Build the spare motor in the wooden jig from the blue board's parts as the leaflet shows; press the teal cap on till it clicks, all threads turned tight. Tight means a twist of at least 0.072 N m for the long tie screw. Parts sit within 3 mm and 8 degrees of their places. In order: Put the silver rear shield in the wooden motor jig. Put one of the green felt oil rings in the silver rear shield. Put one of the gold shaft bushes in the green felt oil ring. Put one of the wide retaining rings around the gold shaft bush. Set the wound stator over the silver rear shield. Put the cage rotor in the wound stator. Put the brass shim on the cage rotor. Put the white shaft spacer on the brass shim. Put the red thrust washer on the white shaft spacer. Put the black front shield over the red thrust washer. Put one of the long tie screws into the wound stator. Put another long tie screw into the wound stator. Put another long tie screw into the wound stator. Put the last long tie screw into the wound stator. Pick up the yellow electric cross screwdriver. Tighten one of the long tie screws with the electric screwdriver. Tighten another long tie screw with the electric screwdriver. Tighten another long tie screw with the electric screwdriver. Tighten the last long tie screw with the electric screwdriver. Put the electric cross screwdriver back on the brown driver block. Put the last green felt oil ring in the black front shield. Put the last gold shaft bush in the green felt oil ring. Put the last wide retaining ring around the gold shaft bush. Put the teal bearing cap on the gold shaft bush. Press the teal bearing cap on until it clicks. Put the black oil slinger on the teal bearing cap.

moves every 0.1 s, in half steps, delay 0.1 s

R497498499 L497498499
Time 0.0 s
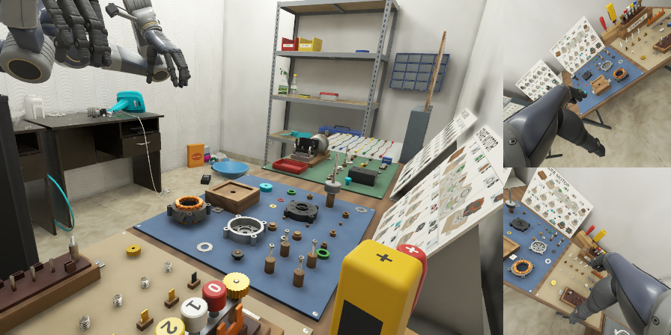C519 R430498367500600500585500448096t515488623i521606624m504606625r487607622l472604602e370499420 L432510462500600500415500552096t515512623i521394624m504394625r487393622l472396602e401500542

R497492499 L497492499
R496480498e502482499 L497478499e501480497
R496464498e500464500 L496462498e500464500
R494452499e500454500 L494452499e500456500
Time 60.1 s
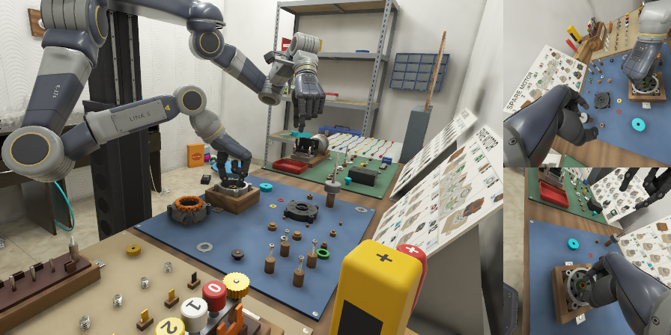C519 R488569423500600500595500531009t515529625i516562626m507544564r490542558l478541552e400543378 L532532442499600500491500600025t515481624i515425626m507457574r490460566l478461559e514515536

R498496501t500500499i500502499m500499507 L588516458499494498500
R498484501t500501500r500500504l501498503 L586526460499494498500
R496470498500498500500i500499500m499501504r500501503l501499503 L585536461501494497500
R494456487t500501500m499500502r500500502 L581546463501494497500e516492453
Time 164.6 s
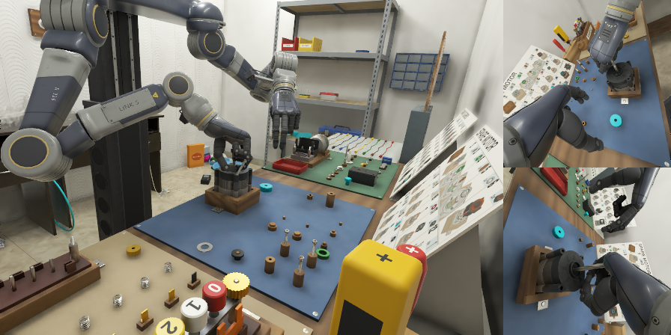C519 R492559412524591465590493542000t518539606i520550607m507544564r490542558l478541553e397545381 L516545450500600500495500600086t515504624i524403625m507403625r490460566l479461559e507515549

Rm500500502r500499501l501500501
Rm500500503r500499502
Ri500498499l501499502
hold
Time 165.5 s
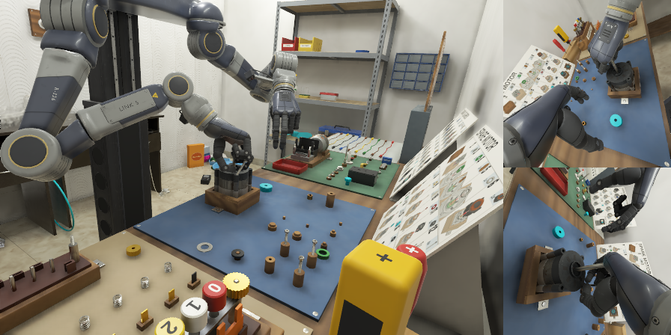C519 R492559412524591465590493542000t518535606i519556607m507543571r490541562l479539557e396545381 L516545450500600500495500600086t515504624i524403625m507403625r490460566l479461559e507515549

Rt500496500m500500502r500500502l500500502
Rm500500501r500500502
hold
hold
Rr500499501
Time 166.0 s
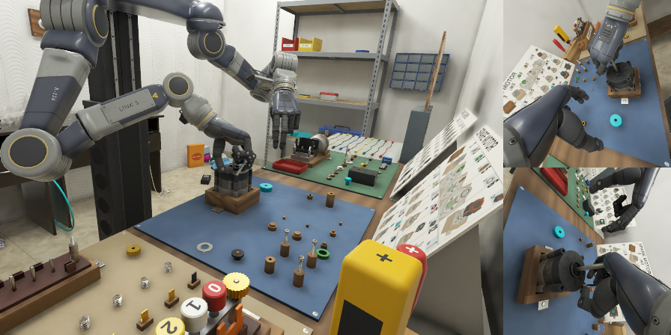C519 R492559412524591465590493542009t518530606i518564607m506544574r490541565l478539559e396545381 L516545450500600500495500600086t515504624i524403625m507403625r490460566l479461559e507515549

hold
Rr500499501
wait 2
R500498500
R501486497
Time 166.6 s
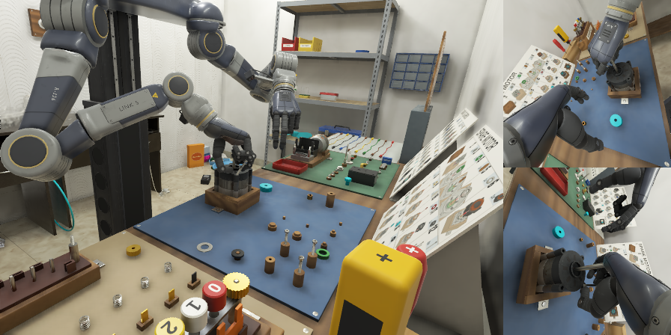C519 R492559412524591465590493542009t518530606i518564607m506544574r490540566l478539559e396545381 L516545450500600500495500600086t515504624i524403625m507403625r490460566l479461559e507515549

R502474492503498501500
R513478466505498504500
R525488441507496507500
R535496420510494508500
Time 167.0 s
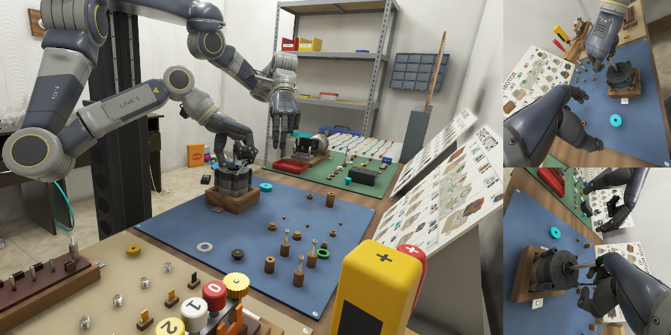C519 R493555409523592467590493543009t518530606i518564607m506544574r490540566l478539559e399544379 L516545450500600500495500600086t515504624i524403625m507403625r490460566l479461559e507515549

R541500408513494508500
R543506404514494510500
R543508404514494510500
R544510406514494510500
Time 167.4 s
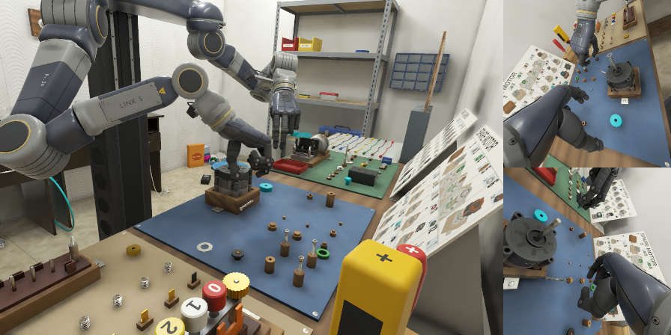C519 R502556391517596476588496547009t518530606i518564607m506544574r490540566l478539559e403536368 L517545450500600500495500600086t515504624i524403625m507403625r490460566l479461559e507515549

R544512406512494511500
R544514406512494511500
R543516407514494510500
R541520408514494510500
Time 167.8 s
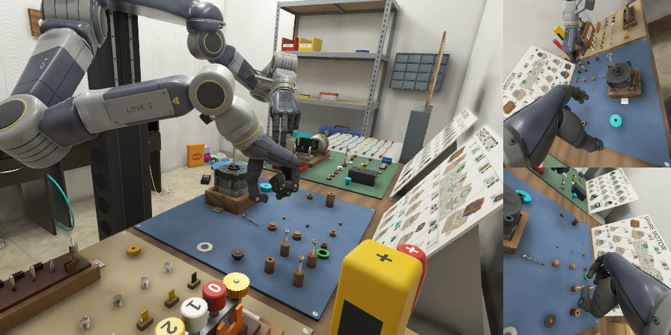C519 R512559370509599487586499551009t518530606i518564607m506544574r490540566l478539559e411527360 L516545450500600500495500600086t515504624i524403625m507403625r490460566l479461559e507515549

R538524415511496509500
R531526430510496508500
R523526445509496506500
R513524466505498504500
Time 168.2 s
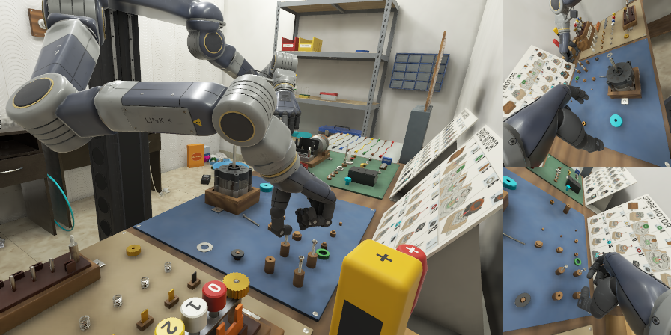C519 R520564352502600497584500554009t518530606i518564607m506544574r490540566l478539559e425519358 L516545450500600500495500600086t515504624i524403625m507403625r490460566l479461559e507515549

R506520484501500502500
R500510493
R498502497500500500500
hold
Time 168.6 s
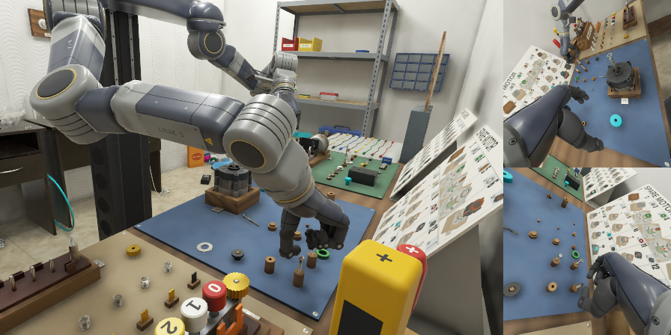C519 R523568348500600500584500555009t518530606i518564607m506544574r490540566l478539559e431516359 L516545450500600500495500600086t515504624i524403625m507403625r490460566l479461559e506515549

hold
hold
hold
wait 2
R497498502500504500500
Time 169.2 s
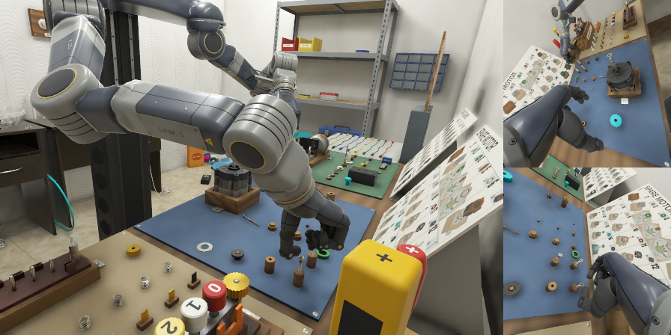C519 R523568347500600500583500555009t518530606i518564607m506544574r490540566l478539559e432516359 L516545450500600500495500600086t515504624i524403625m507403625r490460566l479461559e506515549

R497498502500508500500e491498494
R496500501500512500500
R497498499500516500500
R497498502500516500500
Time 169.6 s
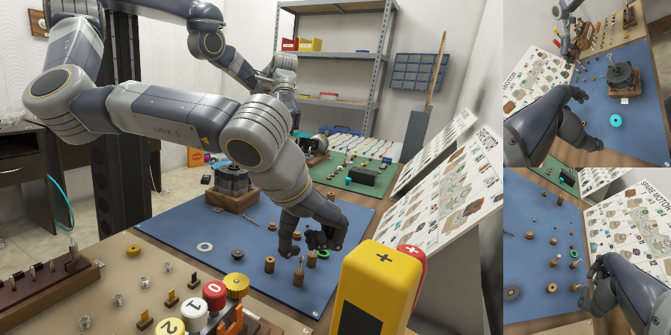C519 R522568347500600500587500549009t518530606i518564607m506544574r490540566l478539559e429516358 L516545450500600500495500600086t515504624i524403625m507403625r490460566l479461559e507515549

R497498502500514500500
R498498501500510500500
R498500501500506500500
R498500501500504500500
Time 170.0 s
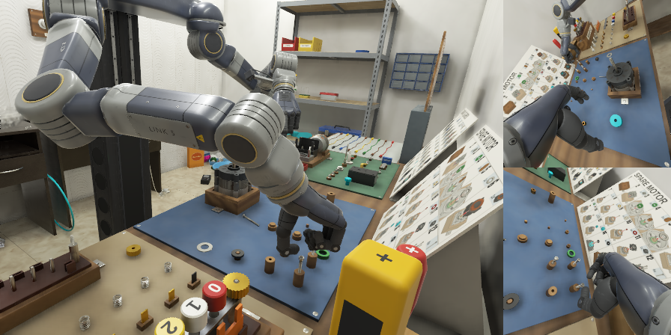C519 R522568347500600500591500541009t518530606i518564607m506544574r490540566l478539559e427518358 L516545450500600500495500600086t515504624i524403625m507403625r490460566l479461559e507515549

hold
hold
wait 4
R496512501
R496524501
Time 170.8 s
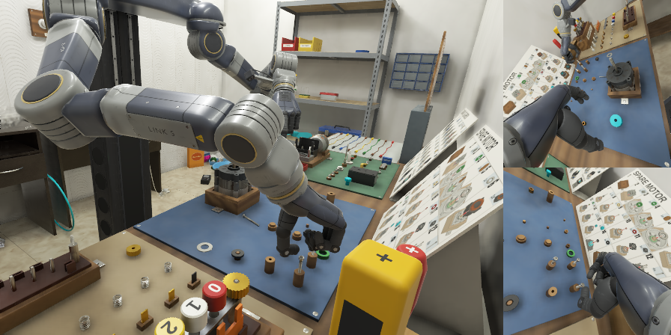C519 R522568348500600500592500540009t518530606i518564607m506544574r490540566l478539559e427518358 L516545450500600500495500600086t515504624i524403625m507403625r490460566l479461559e507515549

R497528502
R498524501
R498514501
hold
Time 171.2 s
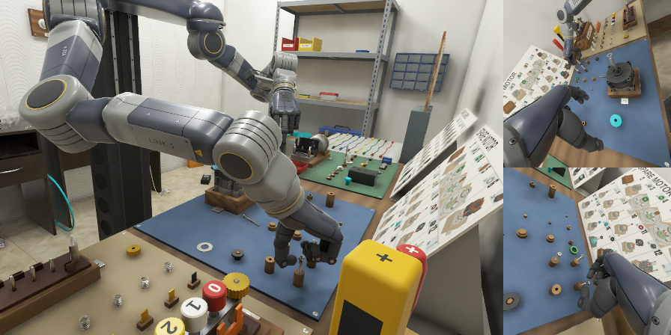C519 R522574348500600500592500540009t518530606i518564607m506544574r490540566l478539559e427520360 L516545450500600500495500600086t515504624i524403625m507403625r490460566l479461559e507515549

hold
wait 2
Rt500505500i500496501
hold
Ri500495500
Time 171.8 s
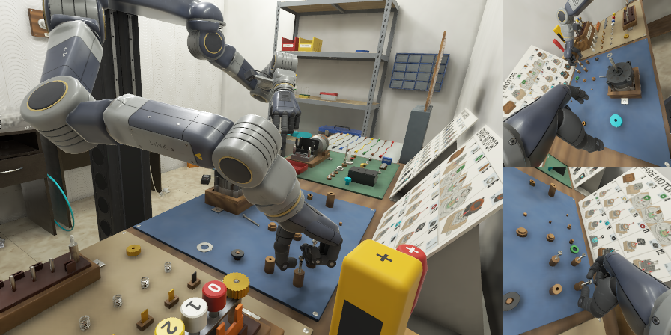C519 R522574348500600500592500540005t518532607i518562608m506544574r490540566l478539559e427520360 L516545450500600500495500600086t515504624i524403625m507403625r490460566l479461559e507515549

Rt500502500i501494500
Ri501494500
Rt500502500i501494500
Rt500502500i500495499
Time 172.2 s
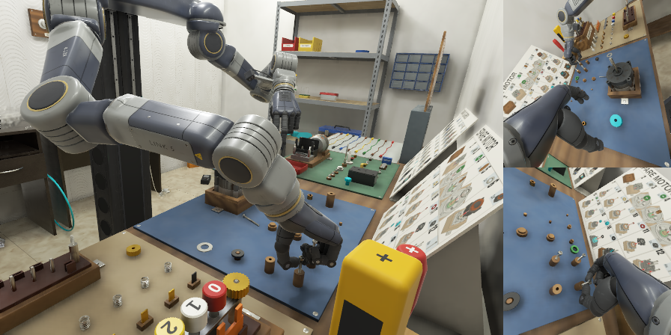C519 R522574348500600500592500540000t518535607i519555609m506544574r490540566l478539559e427520360 L516545450500600500495500600086t515504624i524403625m507403625r490460566l479461559e507515549

Rt500499499i500499499
Rt500501498i500498498m500500499r500500499l501500499
Rm500500497r500500497l501501498
R498496501t500502499i500497499l501500497
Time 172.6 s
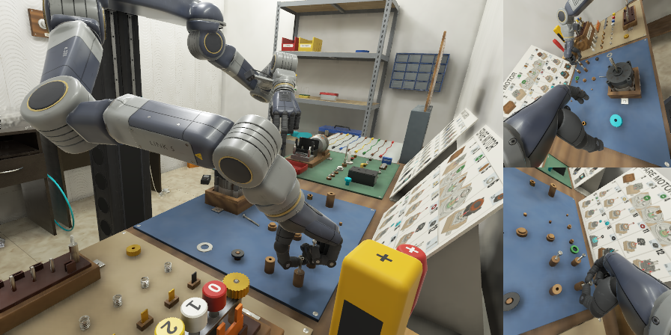C519 R522574348500600500592500540000t518536606i519553608m506544573r490540565l479539559e427520360 L516545450500600500495500600086t515504624i524403625m507403625r490460566l479461559e507515549

R498488501i500498500m500500497r500500497
R498482501m500500497l500500498
R496482501r500501498
R496474501t500502500i500497499l500501499
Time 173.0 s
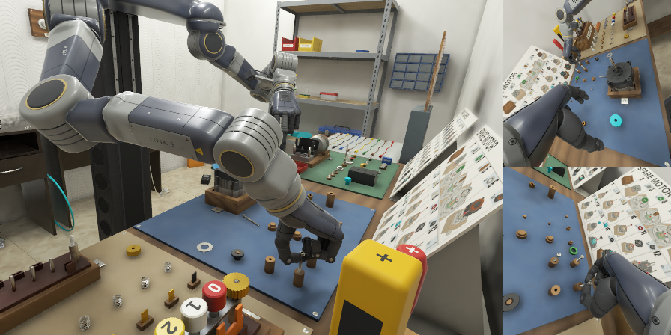C519 R522572348500600500592500540000t517536606i519552608m506544569r490540562l479539556e427520360 L516545450500600500495500600086t515504624i524403625m507403625r490460566l479461559e507515549

R497462499
R494452512
R482448534501500497500t500503499i500497498e474496487
R471450559
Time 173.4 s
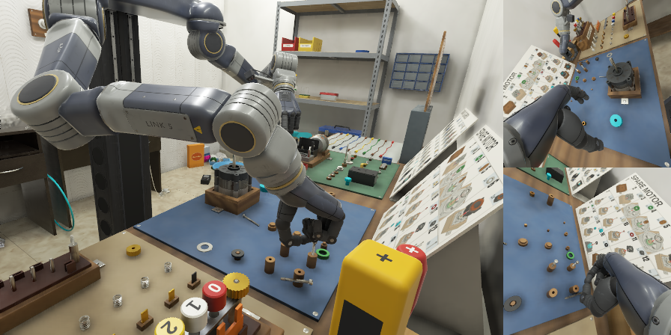C519 R521564349500600500592500539000t517537606i519550608m506544568r490541561l479540555e425518358 L517545450500600500495500600086t515504624i524403625m507403625r490460566l479461559e507515549

R460458579501500497500i500498499
R469474560t500502499m500500499r500501499l500500499
R485490525t501503499
Ri501497499m500501498r500501498l500500499
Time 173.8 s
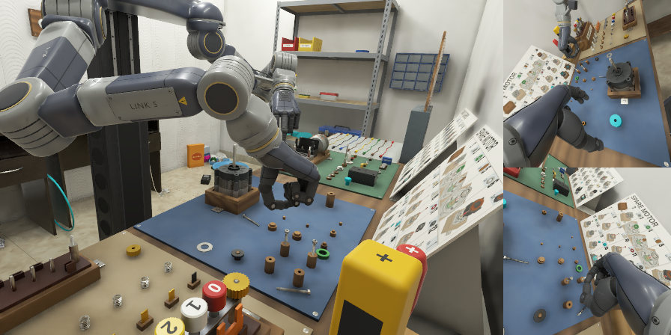C519 R515556362502600500592498539000t517538606i519550607m506544568r490541560l478540555e416521357 L516544450500600500495500600086t515504624i524403625m507403625r490460566l479461559e507515549

Rt500502499i500499499l501501499 L500500500
Rl501500500
R498498501502500499500i500499499m500500501r500500501
hold
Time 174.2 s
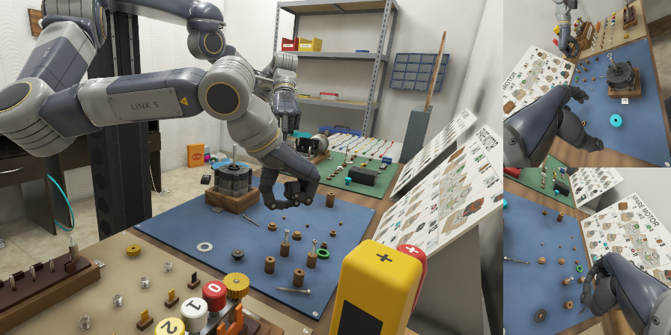C519 R515557362502600500592498540000t517539606i519550607m506545566r490542559l479541554e416521357 L517545450500600500495500600086t515504624i524403625m507403625r490460566l479461559e507515549

R498498501
R499500503m500500501r500499500l500500501
R504510509t501499500i500502500m500500502r500499501l500500502
R509522520498500501500t500495501i499509500m500500502r500500502l500500503
R513536525499500503500t500492501i498513500m500500502r500500504l500500503
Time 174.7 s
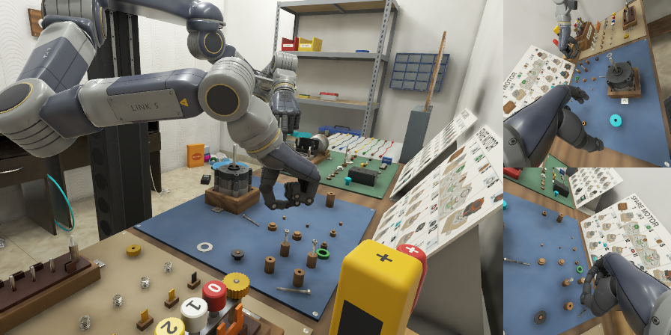C519 R516557363502600501592497539000t518538606i519551607m506544568r490541560l479540555e416522357 L516545450500600500495500600086t515504624i524403625m507403625r490460566l479461559e507515549

R512544524499500503500t500493501m500500502r500501503
R507540514m500500502r500500502l500500502
R503528508498500501500t500498500m500500502r500500502
R499514503m500500502l500499501
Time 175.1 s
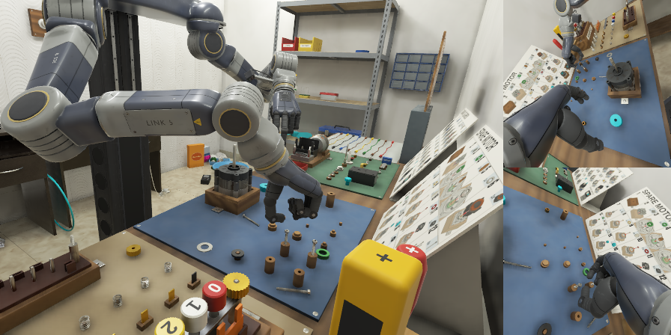C519 R518566367500600501592500539008t518531607i518564607m506544571r490542564l478540558e419525360 L517545450500600500495500600086t515504624i524403625m507403625r490460566l479461559e507515549

Rm500500502r500499501
Rm500500502
Rl501500500
hold
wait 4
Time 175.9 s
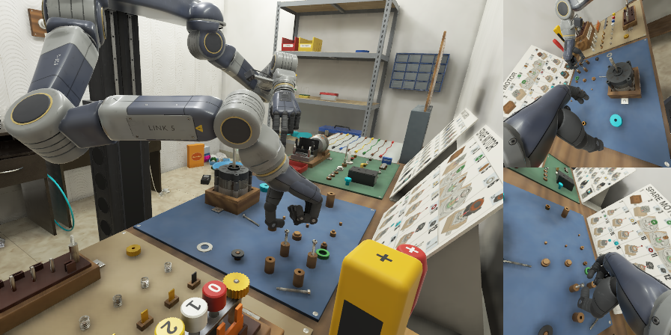C519 R519568367500600500592500539009t518530607i518564608m506544574r490540566l479539559e419525361 L516545450500600500495500600086t515504624i524403625m507403625r490460566l479461559e506515549

R498498501
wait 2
R497512502
R497524502
R497530502
R498526501
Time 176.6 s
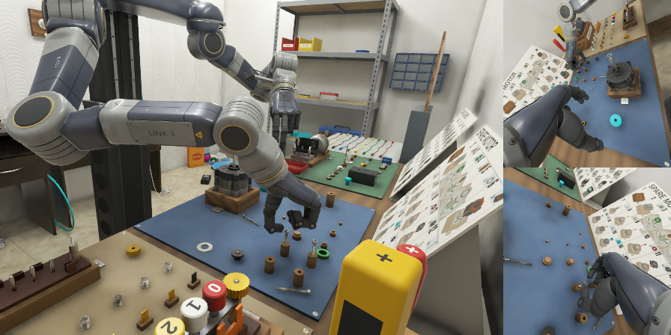C519 R518571368500600500592500539009t518530607i518564608m506544574r490540566l479539559e419527362 L516545450500600500495500600086t515504624i524403625m507403625r490460566l479461559e506515549

R498514501
hold
hold
Rt500504500i501496500
Rt500505500i501495500
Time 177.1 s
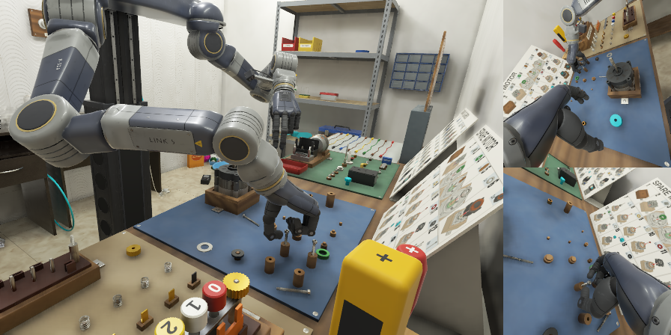C519 R518574368500600500592500539009t518530607i518564608m506544574r490540566l479539559e419528363 L516545450500600500495500600086t515504624i524403625m507403625r490460566l479461559e506515549

hold
Ri500495500
Rt500501500i500495500
Rt500502500i500495500
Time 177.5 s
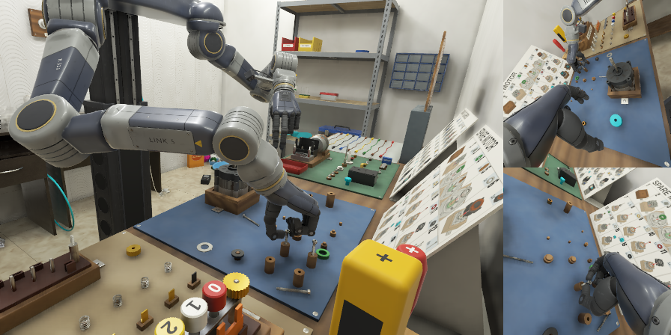C519 R518574368500600500592500539001t518535607i518558608m506544574r490540566l479539559e419528363 L516545450500600500495500600086t515504624i524403625m507403625r490460566l479461559e507515549

Rt500503500i501495500
Rt500503500i501495500
Rt500503500
Rt500500499i500499499
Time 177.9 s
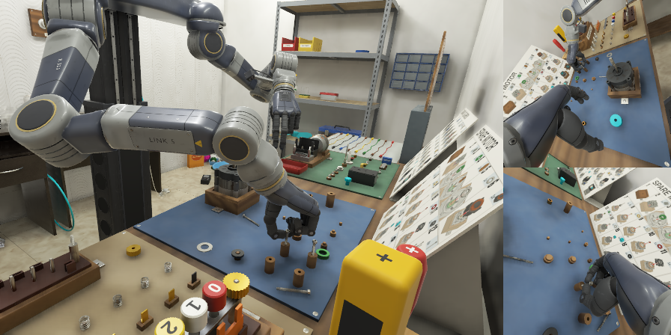C519 R518574368500600500592500539000t518537607i519553609m506544574r490540566l479539559e419528363 L516545450500600500495500600086t515504624i524403625m507403625r490460566l479461559e506515549

Rt500502497i500497497m500500498r500500498l500500498
Rm500500497r500500497
Rt501504498i501496498m500500497l500500497
Rm500500497r500500497
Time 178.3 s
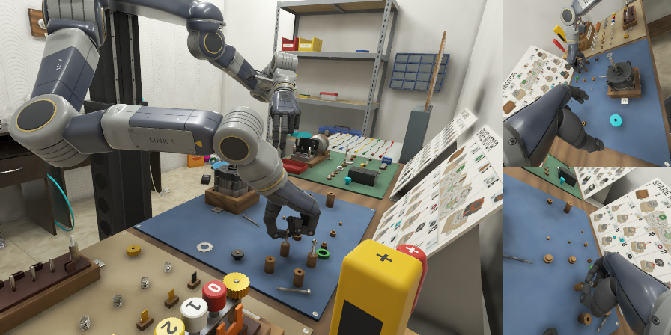C519 R519574368500600500592500539000t518537606i519552607m507544571r490540563l479539557e419528363 L517545450500600500495500600086t515504624i524403625m507403625r490460566l479461559e507515549

Rm500500497r500500497l501501498
Rm500500497r500500497l501501498
hold
Rt499502499m500500498l500500499
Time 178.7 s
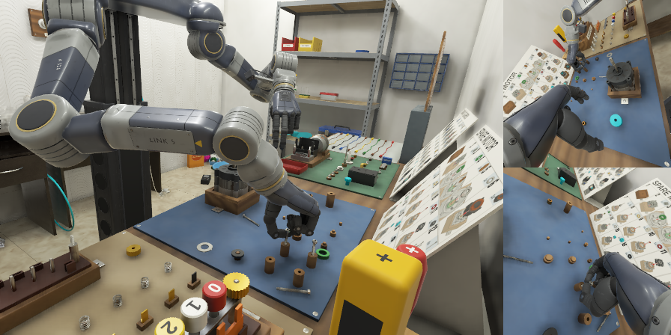C519 R519574368500600500592500539000t518537606i520552608m507544568r491540560l479540555e419528363 L517545450500600500495500600086t515504624i524403625m507403625r490460566l479461559e507515549

Rt500501500i500499500m500500501r500500501
Rt500499500i500501500l500500501
Rt500498500i500502500
Rt500496500i500504500
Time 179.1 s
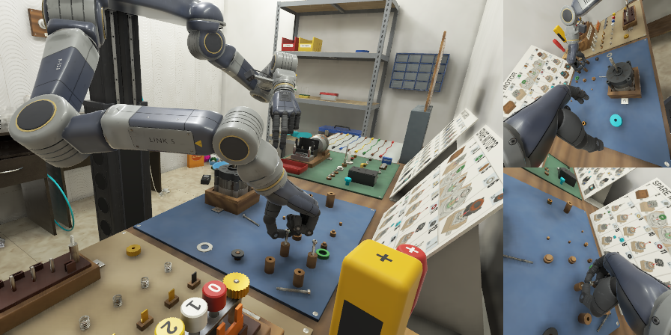C519 R518574368500600500592500539000t518537606i519553608m507544568r491540561l479540555e419528363 L516545450500600500495500600086t515504624i524403625m507403625r490460566l479461559e507515549

Rt500495500i499505500
Rt500495501i499508500m500500503r500500502l500500502
Rt500498500i499506500m500499504
Ri499504500m500499504r500500502
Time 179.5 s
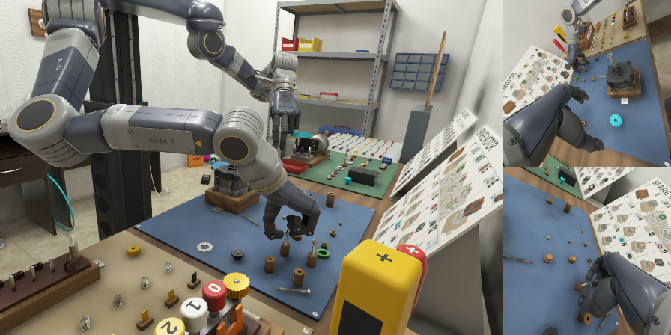C519 R518574368500600500592500539006t518531607i519560608m507544570r491540562l479540556e419528363 L516545450500600500495500600086t515504624i524403625m507403625r490460566l479461559e507515549

Rt499500500m500500503r499500502l500500502
hold
Rr500500502
Rr500500502l500499501
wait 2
R497500499
R496500498
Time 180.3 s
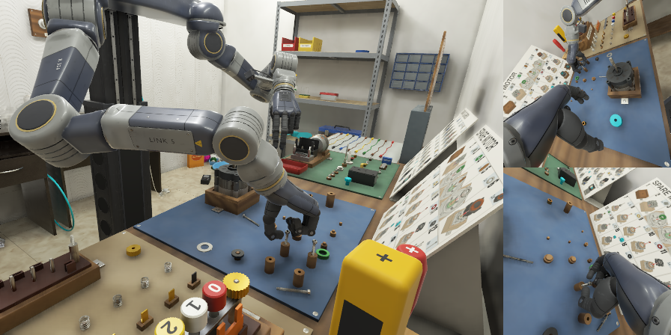C519 R518574368500600500592500539007t517531607i518563608m507544574r490540566l478539559e419528363 L516545450500600500495500600086t515504624i524403625m507403625r490460566l479461559e506515549

hold
R497498499
hold
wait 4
R501498497
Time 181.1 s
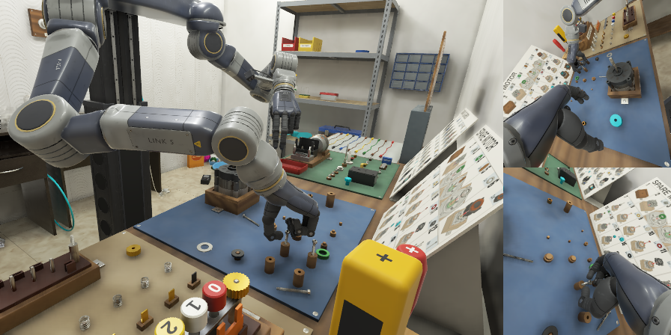C519 R518574367500600500592500539007t517531607i518563608m507544574r490540566l478539559e419528363 L516545450500600500495500600086t515504624i524403625m507403625r490460566l479461559e507515549

hold
R501498497
hold
hold
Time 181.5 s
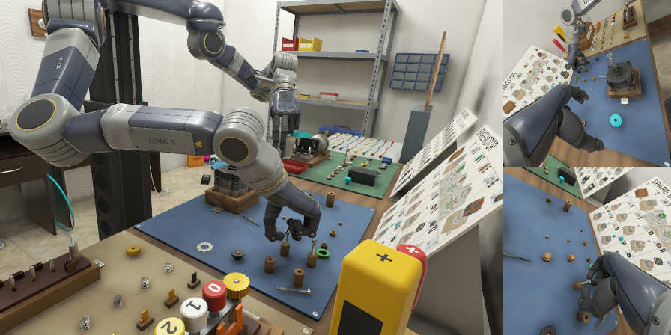C519 R519574367500600500592500539007t517531607i518563608m507544574r490540566l478539559e419527363 L516545450500600500495500600086t515504624i524403625m507403625r490460566l479461559e507515549

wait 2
Rt500505500i500495500
hold
Ri501495500
Ri501495500
Rt500501500i501495500
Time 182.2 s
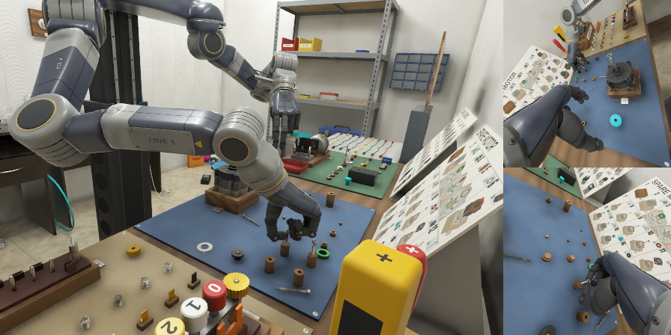C519 R519574367500600500592500539000t517536607i518558608m507544574r490540566l478539559e419527363 L516545450500600500495500600086t515504624i524403625m507403625r490460566l479461559e506515549

Rt500502500i500495500
Rt500503499i500496499
hold
Rt500500499
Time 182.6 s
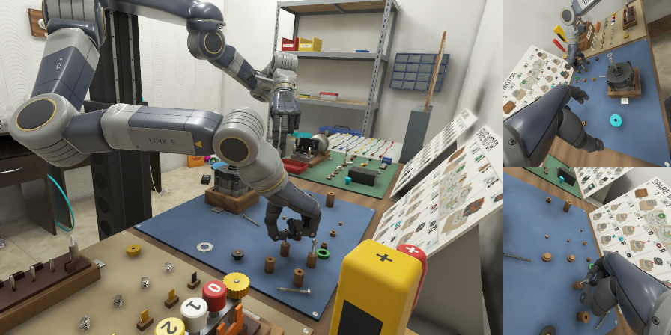C519 R519574367500600500592500539000t517537607i519553608m507544574r490540566l478539559e419527363 L516545450500600500495500600086t515504624i524403625m507403625r490460566l479461559e506515549

Rt501502499i501497498m500500499r500500498l501500499
Rt501501499m500500497r500500497l501500498
Rt501502499r500500497l501500497
Rm500500497r500500497
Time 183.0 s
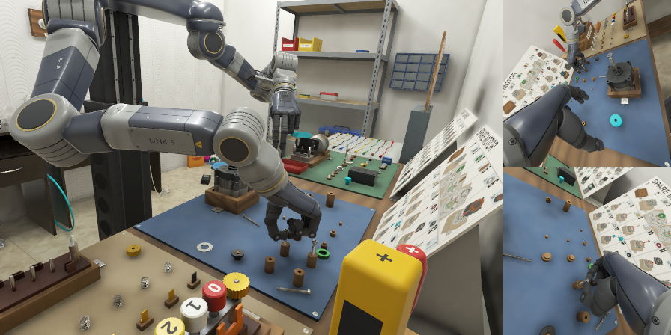C519 R519574366500600500592500539000t517538606i519552608m507544572r490540564l479539558e419527363 L517545450500600500495500600086t515504624i524403625m507403625r490460566l479461559e507515549

Rm500500497r500501498l500501498
Rr500501498
Rt500501499i500498499m499500500r500501500
Rt500499500i500499500m500500502r500499501l500499501
Rt500498500i500502500
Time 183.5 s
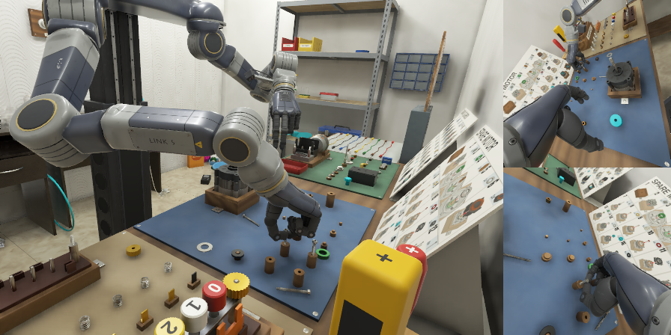C519 R519574366500600500592500539000t518538606i519552608m506544569r490541561l479540555e419527363 L517545450500600500495500600086t515504624i524403625m507403625r490460566l479461559e506515549

Rt500497500i500503500
Rt500496500i500504500
Rt500494501i499509500m500500501r500500501l501500501
Rt500497500m500500502r500500502l501500502
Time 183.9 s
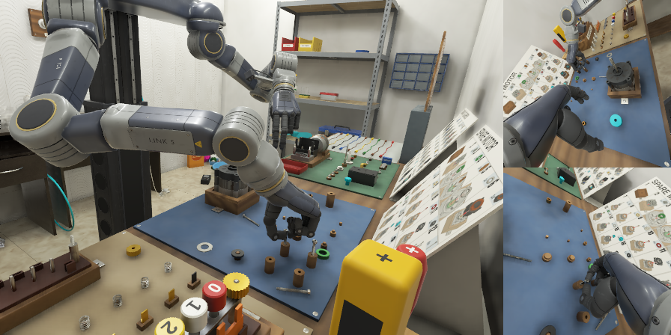C519 R519574367500600500592500539000t517535606i519555608m507544571r490540562l478539556e419527363 L516545450500600500495500600086t515504624i524403625m507403625r490460566l479461559e506515549

Rm500500503
Rr500500502l500500502
hold
hold
hold
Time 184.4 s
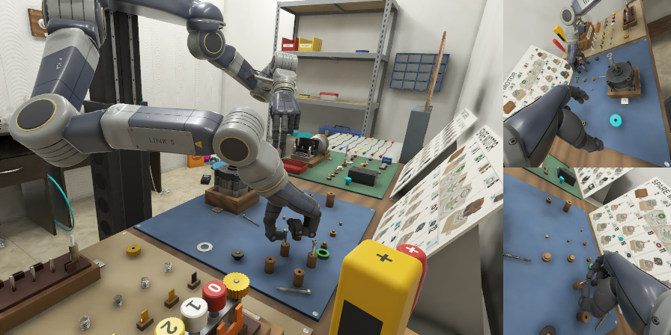C519 R519574367500600500592500539006t517532606i518563608m507544574r490540566l479539559e419527363 L516545450500600500495500600086t515504624i524403625m507403625r490460566l479461559e506515549

Rr500500501
hold
R497500502
R495500506e497496495
R493498507e495498496
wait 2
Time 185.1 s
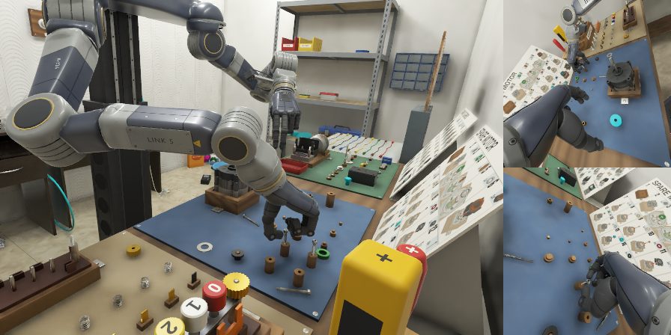C519 R518574367500600500592500539006t517532606i518563608m507544574r490540566l479539559e418527362 L516545450500600500495500600086t515504624i524403625m507403625r490460566l479461559e507515549

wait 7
Rt500505500i500494499
hold
Ri500495500
Ri500495500
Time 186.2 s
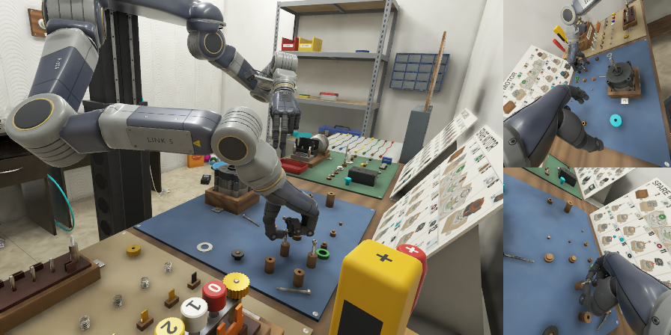C519 R518574367500600500592500539000t517536606i518558608m507544574r490540566l479539559e418527362 L516545450500600500495500600086t515504624i524403625m507403625r490460566l479461559e507515549

hold
Rt500497500i500499499
Rt500499499i500499499m500500498r500501498l500500499
Rm500500497r500500497l500500498
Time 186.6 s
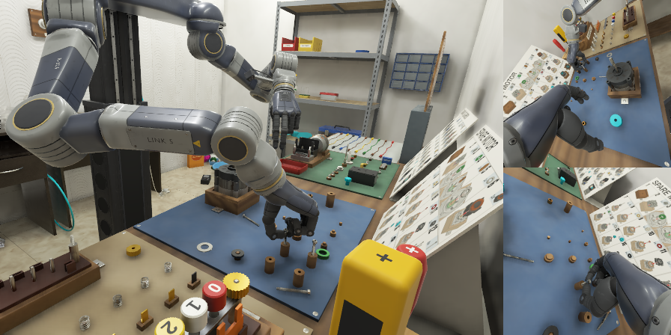C519 R518574367500600500592500539000t517535606i519555608m507544574r490540566l479539559e418527362 L517545450500600500495500600086t515504624i524403625m507403625r490460566l479461559e507515549

Rt500502499i500498499m500500497r500500497l501500497
Rm500500497r500500497
Rl500501498
Ri500498500r500501498
hold
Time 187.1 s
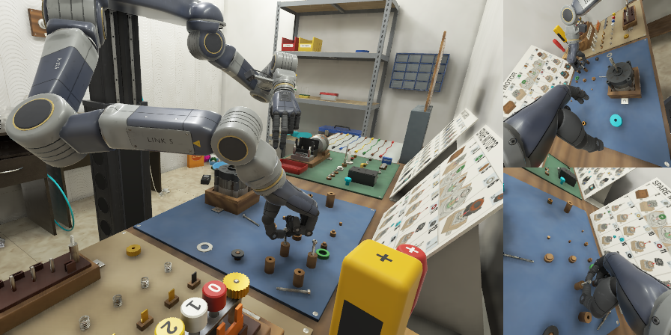C519 R518574367500600500592500539000t517536605i519554607m507544569r490540561l479540555e418527362 L517545450500600500495500600086t515504624i524403625m507403625r490460566l479461559e507515549

Rm500500499
Rt500502500
R497500502t501502500
hold
Rt501502499i501498499
Rt500502499
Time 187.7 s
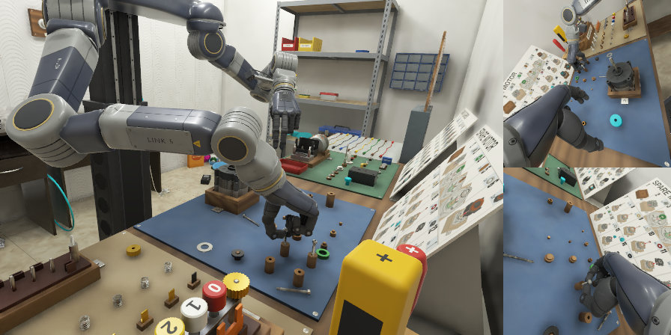C519 R518574368500600500592500539000t518536606i519554608m507544568r490541561l478540555e418527362 L517545450500600500495500600086t515504624i524403625m507403625r490460566l479461559e507515549

Ri500498499
hold
R497494499
R497488499
